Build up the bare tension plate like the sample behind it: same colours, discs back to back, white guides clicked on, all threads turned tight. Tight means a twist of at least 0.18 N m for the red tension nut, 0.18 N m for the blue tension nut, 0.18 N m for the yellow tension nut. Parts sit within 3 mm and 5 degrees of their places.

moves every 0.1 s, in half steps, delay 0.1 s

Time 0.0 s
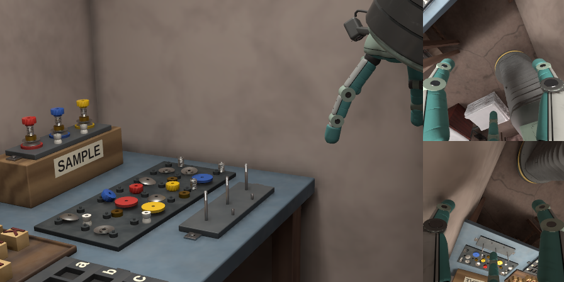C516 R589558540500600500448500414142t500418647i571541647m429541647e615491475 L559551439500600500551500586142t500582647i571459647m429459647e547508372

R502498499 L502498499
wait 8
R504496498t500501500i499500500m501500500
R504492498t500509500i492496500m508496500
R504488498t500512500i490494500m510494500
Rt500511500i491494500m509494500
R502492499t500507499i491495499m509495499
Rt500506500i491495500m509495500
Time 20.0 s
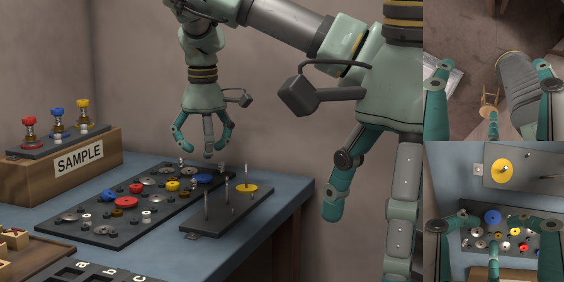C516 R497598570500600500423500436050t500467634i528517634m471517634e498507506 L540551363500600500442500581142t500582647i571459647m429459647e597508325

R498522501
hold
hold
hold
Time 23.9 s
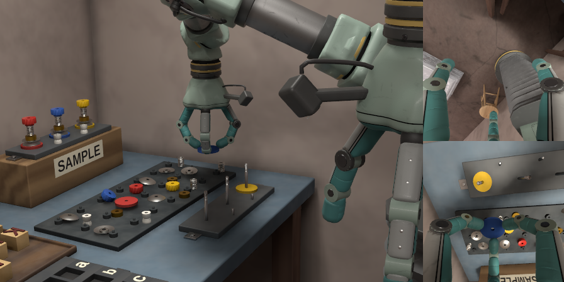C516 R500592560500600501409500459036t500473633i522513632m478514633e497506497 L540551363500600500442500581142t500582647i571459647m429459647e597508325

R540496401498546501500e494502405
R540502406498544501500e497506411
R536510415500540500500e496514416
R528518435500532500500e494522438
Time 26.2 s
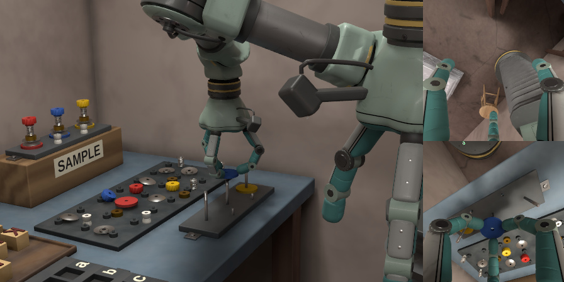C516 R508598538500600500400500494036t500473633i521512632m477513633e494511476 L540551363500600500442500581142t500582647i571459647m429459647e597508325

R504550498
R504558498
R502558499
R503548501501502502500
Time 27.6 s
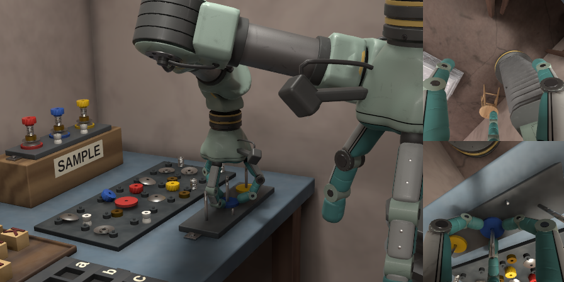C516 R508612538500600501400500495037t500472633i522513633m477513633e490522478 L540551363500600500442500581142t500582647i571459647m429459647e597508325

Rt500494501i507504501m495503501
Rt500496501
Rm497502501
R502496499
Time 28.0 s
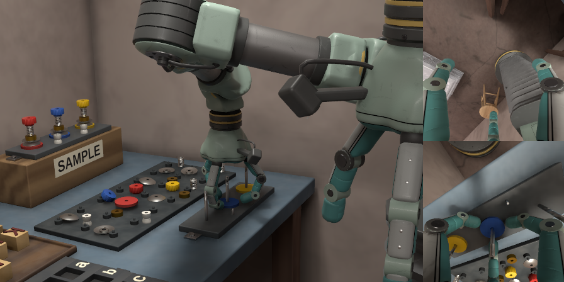C516 R508612538500600501400500495049t500467634i528516633m472516634e490522478 L540551363500600500442500581142t500582647i571459647m429459647e597508325

R502484499e505486497
R502466499
R503438501500498500500
R500412500500494500500
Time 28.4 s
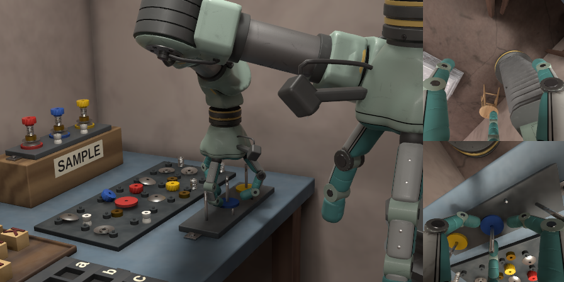C516 R508609538500600501400500495050t500467634i529516633m472516634e490520478 L540551363500600500442500581142t500582647i571459647m429459647e597508325

R479402500500476500500
R453408501500452500500
R420436503500434500500e525448482
R393466503500424500500e514470492
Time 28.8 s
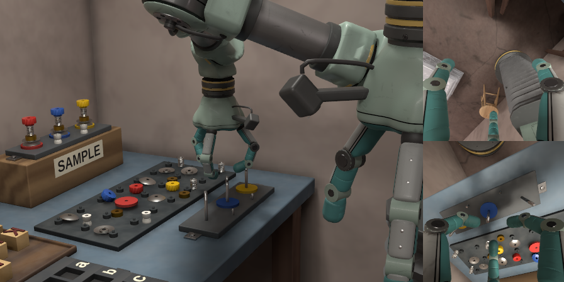C516 R504595538500600500402500480050t500467634i529516633m472516634e495509475 L540551363500600500442500581142t500582647i571459647m429459647e597508325

R374488502500420500500
R365498502500418500500
R362500502501416502500
R367502501499418503500
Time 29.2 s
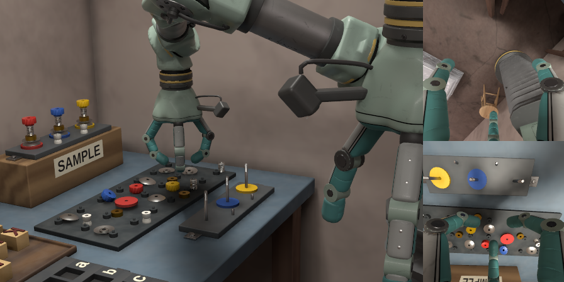C516 R484593538500600500420500440050t500467634i529516633m472516634e496506475 L540551363500600500442500581142t500582647i571459647m429459647e597508325

R376512501499422503500
R390524503499428503500
R424536502501444502500
R460542501501462502500e488528525
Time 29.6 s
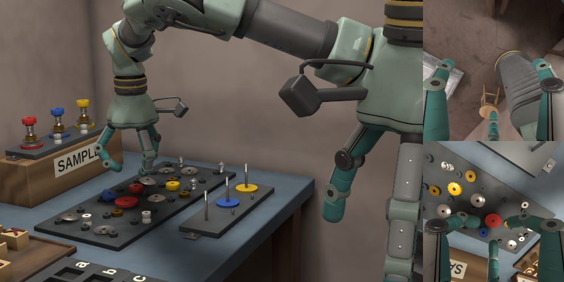C516 R464596539500600500452500412050t500467634i529516633m472516634e494509481 L540551363500600500442500581142t500582647i571459647m429459647e597508325

R486534499501480502500
R499520498
hold
hold
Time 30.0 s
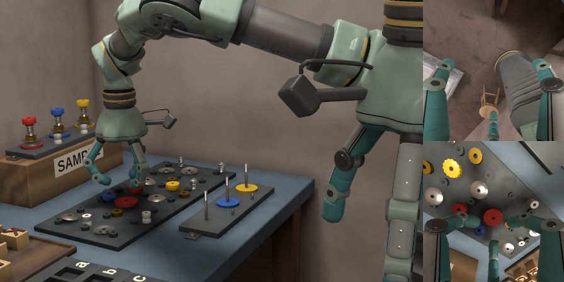C516 R460601539500600500464500407050t500467634i529516633m472516634e493513484 L540551363500600500442500581142t500582647i571459647m429459647e597508325

hold
hold
hold
R503506501
R503516501
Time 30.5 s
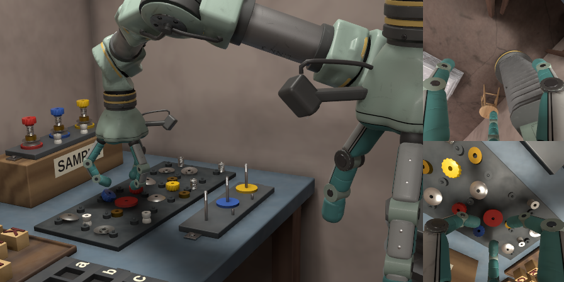C516 R460602539500600500464500407050t500467634i529516633m472516634e493513484 L540551363500600500442500581142t500582647i571459647m429459647e597508325

R503532501
R503542501
R503542501
R504534500
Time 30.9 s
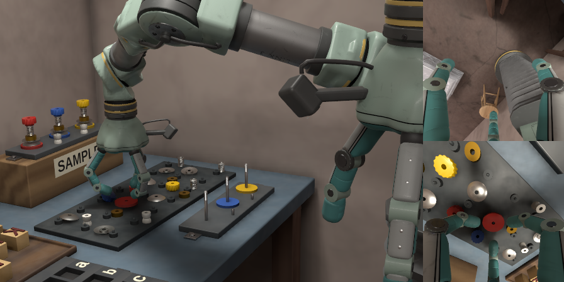C516 R460607539500600500464500407050t500467634i529516633m472516634e492516484 L540551363500600500442500581142t500582647i571459647m429459647e597508325

R504520500
R504508498
hold
hold
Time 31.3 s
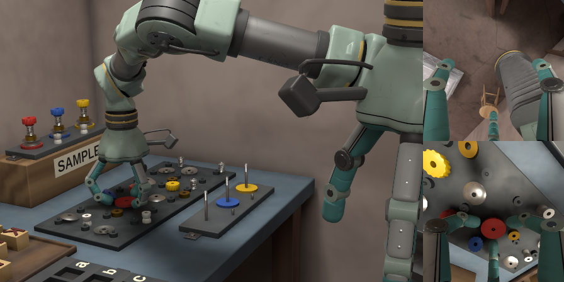C516 R460611539500600500464500407050t500467634i529516633m472516634e491519485 L540551363500600500442500581142t500582647i571459647m429459647e597508325

hold
Rt500506499i495497499m504498499
hold
Rt500504499
Ri495497500m505497500
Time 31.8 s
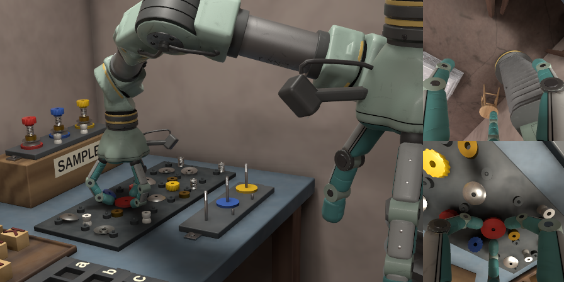C516 R460611539500600500464500407042t500472633i525514633m474515633e491519485 L540551363500600500442500581142t500582647i571459647m429459647e597508325

Rt500507500m505497500
Ri496498500m505497500
Rt500501499i498499498m502498498
Rt500502497i494496497m506496496
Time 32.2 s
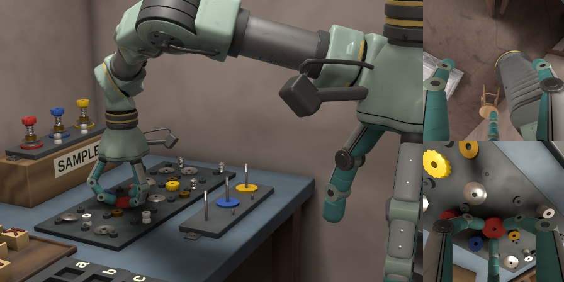C516 R460611539499600500464500407036t500475634i522513633m477513634e491518485 L540551363500600500442500581142t500582647i571459647m429459647e597508325

R502492499t500503497i493496496m507496495
R502480499t500505497m507497496
R504454498500502500500i492496496m508497496
R507424496500508500500t500506497m509496496
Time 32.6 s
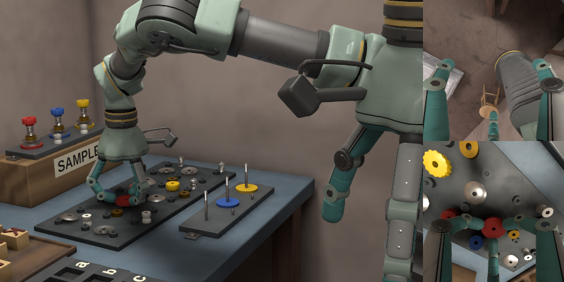C516 R460609539500600500463500407036t500474633i522513633m477513633e491517484 L540551363500600500442500581142t500582647i571459647m429459647e597508325

R526404488500516500500i491495495m509496495
R554400473500524500500t500507496i490494494m510495494
R585418456500530500500e537428437
R610448443500534500500
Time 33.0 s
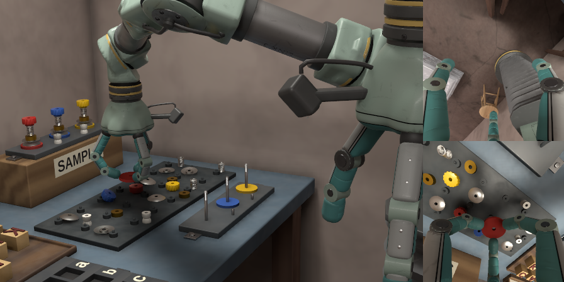C516 R467594536499600500453500412036t500474633i522513633m477513633e495507478 L540551363500600500442500581142t500582647i571459647m429459647e597508325

R627474436500534500500
R636490431500536500500
R630498434499532498500
R620506440499530498500e528482437
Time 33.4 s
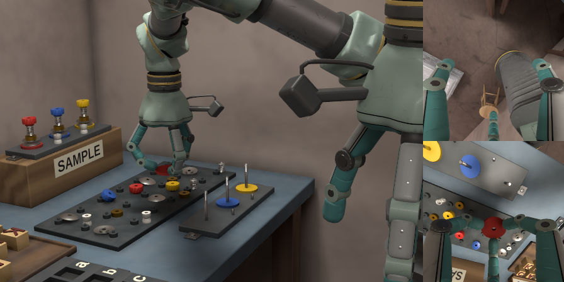C516 R484592527499600500439500421036t500474633i522513633m477513633e500501468 L540551363500600500442500581142t500582647i571459647m429459647e597508325

R592514452499524498500
R559522470
R531524486499508498500
R513520495
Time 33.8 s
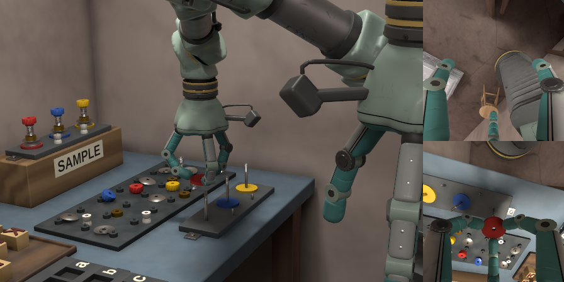C516 R498595519500600500430500429036t500474633i522513633m477513633e503499460 L540551363500600500442500581142t500582647i571459647m429459647e597508325

R504512500
hold
hold
Rm510496495
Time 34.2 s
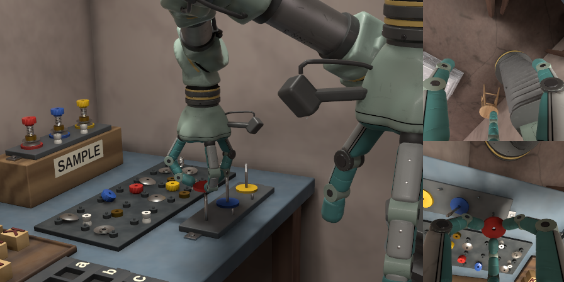C516 R498597519500600500429500429036t500474633i522513633m477513633e502500460 L540551363500600500442500581142t500582647i571459647m429459647e597508325

hold
R502498499
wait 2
R503498501
R503500501
R503504501
R503512501
R504524500
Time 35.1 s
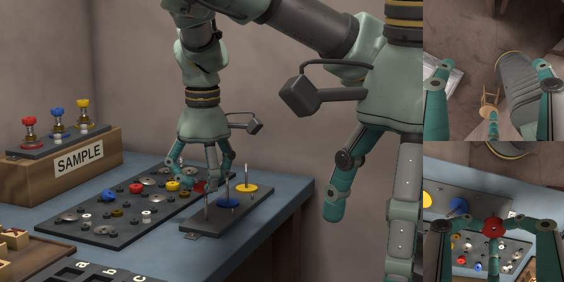C516 R498597519500600500429500429036t500474633i522513633m478513633e502501461 L540551363500600500442500581142t500582647i571459647m429459647e597508325

R504536500
R503548501
R503558501e475544509
R503558501501500502500e475544509
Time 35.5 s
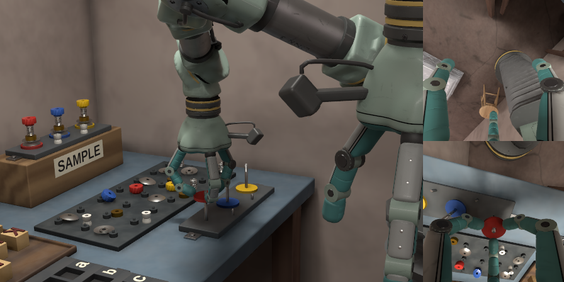C516 R499603519500600500429500429036t500474633i522513633m478513633e499505461 L540551363500600500442500581142t500582647i571459647m429459647e597508325

R504550500e480540509
R504532498
hold
R502504499
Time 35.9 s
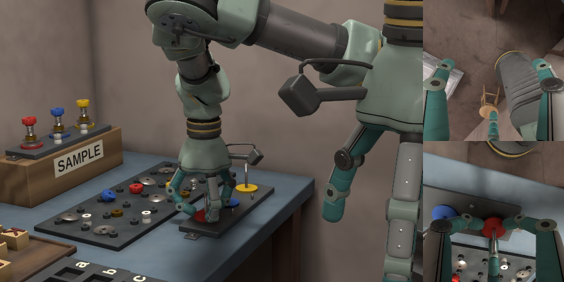C516 R499611519500600500429500429036t500474633i522513633m478513633e496511463 L540551363500600500442500581142t500582647i571459647m429459647e597508325

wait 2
Rt500505497i492496496m508498496
Rt500502499i497499499m503499499
Rt500499500i501500500m499500500
Rt500497500i502501500m498501500
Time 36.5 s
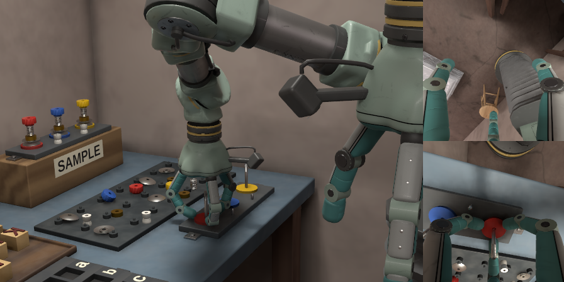C516 R498612519499600500429500429036t500474633i522513633m478513633e496511463 L540551363500600500442500581142t500582647i571459647m429459647e597508325

Rt500496500i503502500m497502500
Rt500494501i506504501m494503501
Ri505503501
Ri503502501
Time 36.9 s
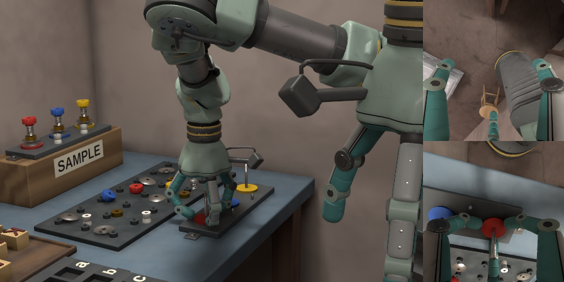C516 R498612519499600500429500429044t500469633i525515633m474515633e496511463 L540551363500600500442500581142t500582647i571459647m429459647e597508325

R503494501
R503482501
R503466501
R504436498
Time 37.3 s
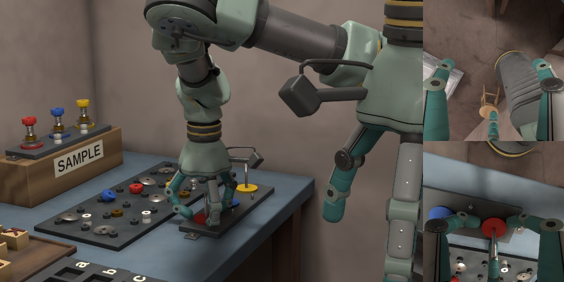C516 R498612519500600500429500429050t500467633i528516634m471516634e496511463 L540551363500600500442500581142t500582647i571459647m429459647e597508325

R501410502500504500500
R491400521500520500500
R476408545500538500500e516466512
R458438575500554500500e491500541
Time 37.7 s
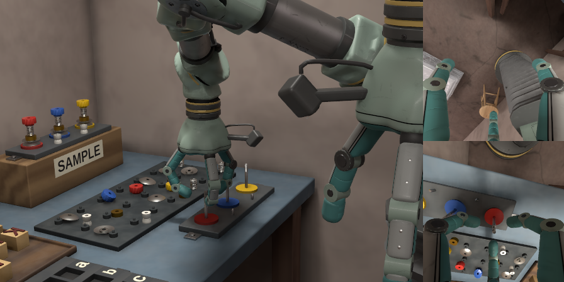C516 R498600520499600500427500431050t500467633i528516634m471516634e500503461 L540551363500600500442500581142t500582647i571459647m429459647e597508325

R444466598500562500500e470530566
R435488615500564500500e456554583
R431498621500566500500e456564592
R431500621500566500500e460570599
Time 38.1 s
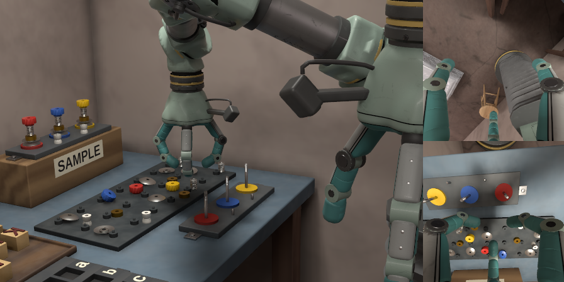C516 R488593536500600500408500461050t500467633i528516634m471516634e495507474 L540551363500600500442500581142t500582647i571459647m429459647e597508325

R431500621500566500500e467572602
R431500621501566502500e475572605
R432502618501564502500e482574610
R437514611501562502500e490578608
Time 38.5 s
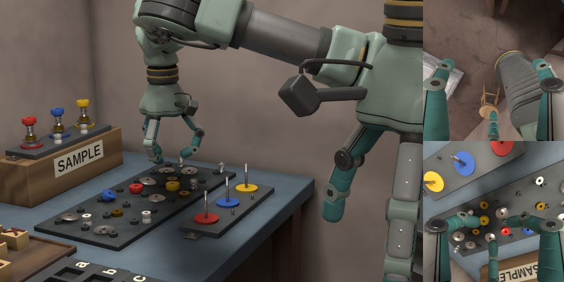C516 R477593555500600500400500497050t500467633i528516634m471516634e491519492 L540551363500600500442500581142t500582647i571459647m429459647e597508325

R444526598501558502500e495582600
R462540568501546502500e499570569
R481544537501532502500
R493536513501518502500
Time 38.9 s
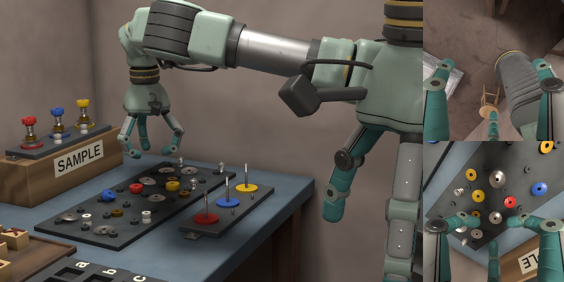C516 R469597569501600500403501524050t500467633i528517634m471516634e490528503 L540551363500600500442500581142t500582647i571459647m429459647e597508325

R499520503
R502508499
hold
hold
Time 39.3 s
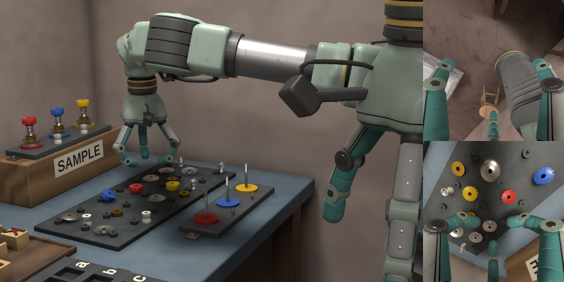C516 R468602571500600500405500532050t500467633i528517634m471516634e490532505 L540551363500600500441500581142t500582647i571459647m429459647e597508325

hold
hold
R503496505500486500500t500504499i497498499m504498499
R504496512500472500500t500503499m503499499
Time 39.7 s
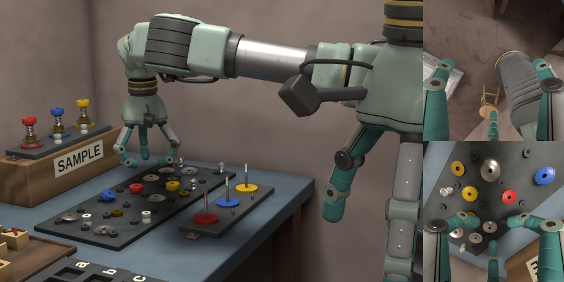C516 R468602571500600500405500530049t500468633i528516634m472516634e490532505 L540551363500600500442500581142t500582647i571459647m429459647e597508325

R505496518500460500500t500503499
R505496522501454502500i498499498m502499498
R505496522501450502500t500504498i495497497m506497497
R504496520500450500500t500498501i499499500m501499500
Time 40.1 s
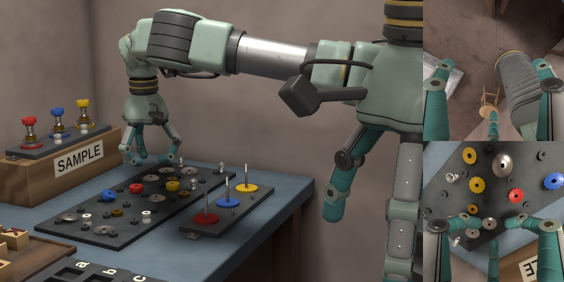C516 R468602574500600500400500507040t500471632i524514632m476514631e491530509 L540551363500600500442500581142t500582647i571459647m429459647e597508325

R506496520500450500500t500500501i501501501
R506496520500452500500
R504498516500462500500
R504498512500472500500m499501500
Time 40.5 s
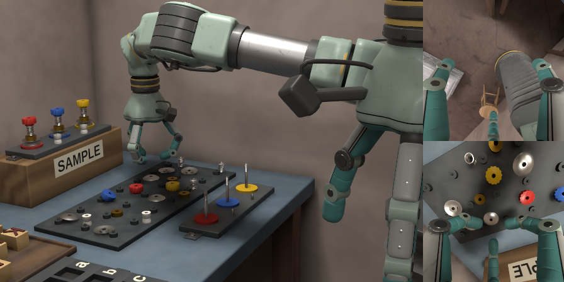C516 R468602577500600500401500484041t500471633i525514632m476514632e493529512 L540551363500600500442500581142t500582647i571459647m429459647e597508325

R504496507
hold
hold
hold
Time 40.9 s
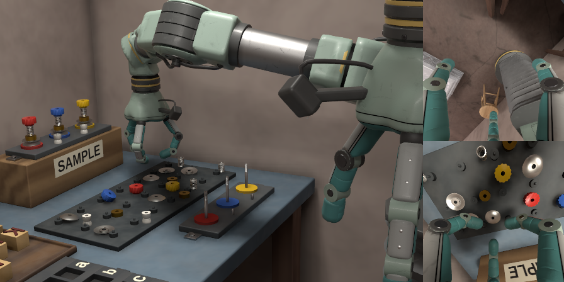C516 R469602578500600500403500475042t500471633i525515632m475515632e493528514 L540551363500600500442500581142t500582647i571459647m429459647e597508325

hold
R503508501
R502522504
R502540504
R502554504
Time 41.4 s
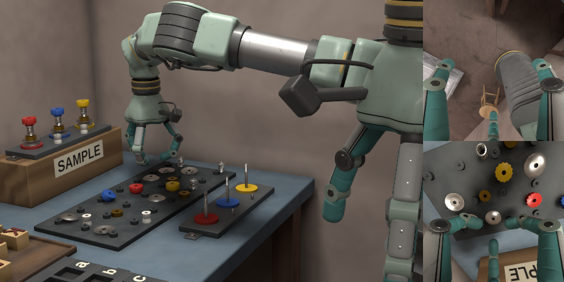C516 R468605579500600500403500475042t500471633i525515632m475515632e493530515 L540551363500600500442500581142t500582647i571459647m429459647e597508325

R503554501
R502544499
R504526498e499514503
hold
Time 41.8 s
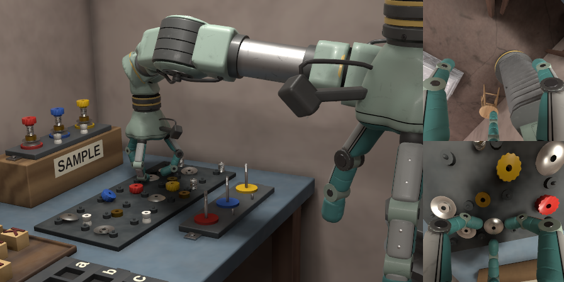C516 R468613579500600500403500475042t500471633i525515632m475515632e493534516 L540551363500600500442500581142t500582647i571459647m429459647e597508325

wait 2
Rt500499500
Ri501499501m500499501
Rt500504500i498498501m503498501
Ri497497501m504498501
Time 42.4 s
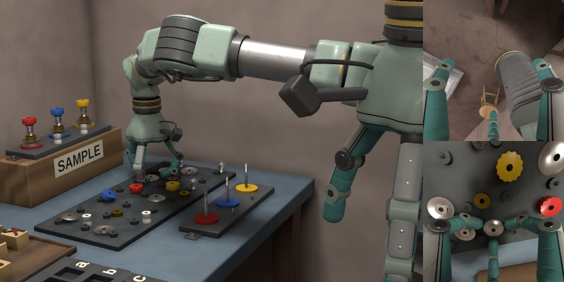C516 R468613579500600501403500475041t500472632i524514632m475514632e493534516 L540551363500600500442500581142t500582647i571459647m429459647e597508325

Rt500505500
Rt500503500i496498500m505498500
Rt500503500i496498500m505498500
Ri496498500m504498500
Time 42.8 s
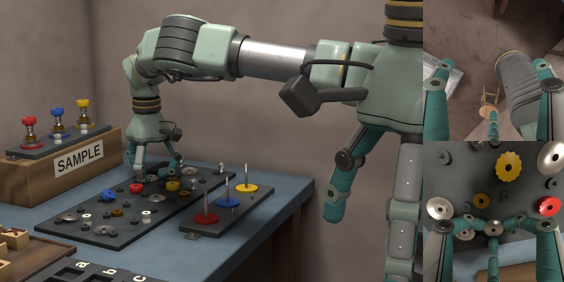C516 R468613579500600500403500475034t500477632i522513632m478513632e493534516 L540551363500600500442500581142t500582647i571459647m429459647e597508325

Rt500503500i496498500m504498500
Ri496498500m504497500
Rt500499500i500499500m500499500
Rt500500499i497498498m503498498
Rt500503497i494496496m506496496
Rt500503498i494497497
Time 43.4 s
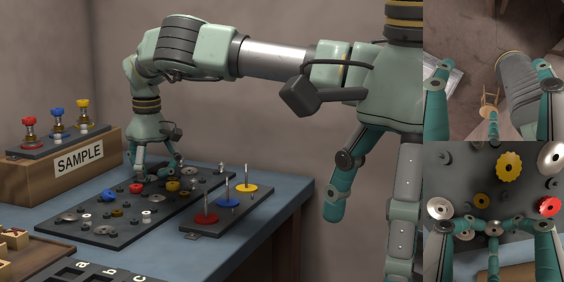C516 R468614579500600500403500475030t500478632i520511632m480511632e493534516 L540551363500600500442500581142t500582647i571459647m429459647e597508325

R505498502m506497497
R505488502
R505472502
R504444498500496500500
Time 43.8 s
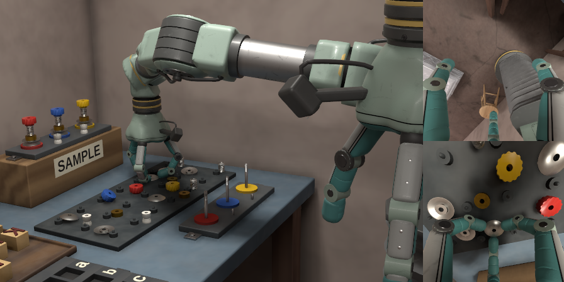C516 R469613579500600500403500475029t500478632i520511632m480511632e493534516 L540551363500600500442500581142t500582647i571459647m429459647e597508325

R506418494500494500500
R517396482500490500500
R534388466500488500500
R557410442500486500500
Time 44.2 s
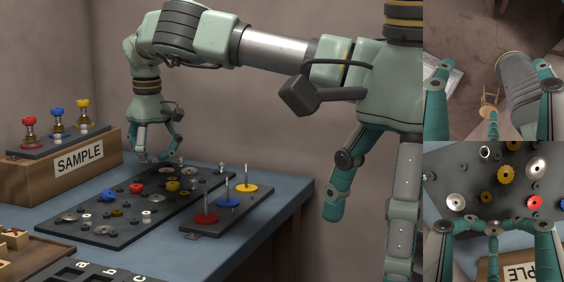C516 R470601578500600500404500471029t500478632i520511632m480511632e493528514 L540551363500600500442500581142t500582647i571459647m429459647e597508325

R580442421500486500500e503416412
R596470408500486500500
R601486400500484500500
R604494398500484500500
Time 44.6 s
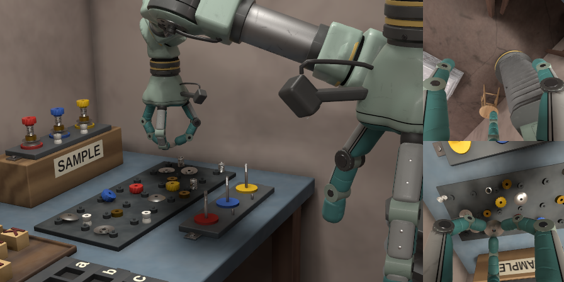C516 R481592566499600501407500464029t500478632i520511632m480511632e494514501 L540551363500600500442500581142t500582647i571459647m429459647e597508325

R605496396499484498500
R605498396499484498500e521448416
R601500397499486498500e524452423
R590508410499486498500
